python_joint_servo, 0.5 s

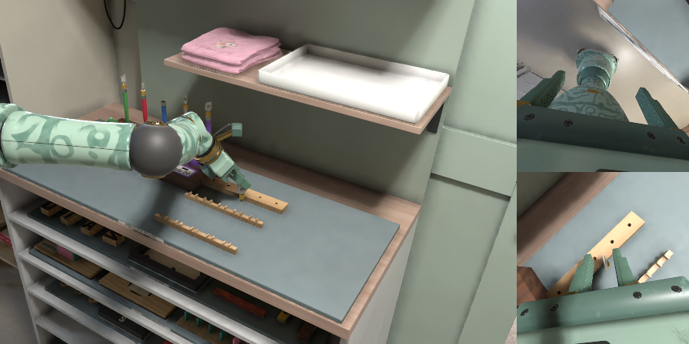R joints 87 92 -101 100 61 -70 -74, 423 -659 935, 34 -56 -76, -85 -53 1, 30. L joints 130 13 -84 100 164 -118 131, 349 -2 1213, 0 0 -100, 0 -100 0, 110. Torso joints 325. Base. Camera -634 -789 1609, 85 7 -52, 11 -99 5
right.servo_j([1.522, 1.612, -1.760, 1.752, 1.069, -1.218, -1.295])
right.gripper.move(0.030)
left.servo_j([2.270, 0.227, -1.473, 1.747, 2.858, -2.067, 2.280])
left.gripper.move(0.110)
torso.move(0.325)
base.move(0.000, 0.000, 0.000)

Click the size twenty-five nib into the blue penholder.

right.servo_j([1.482, 1.586, -1.786, 1.726, 1.015, -1.164, -1.254])
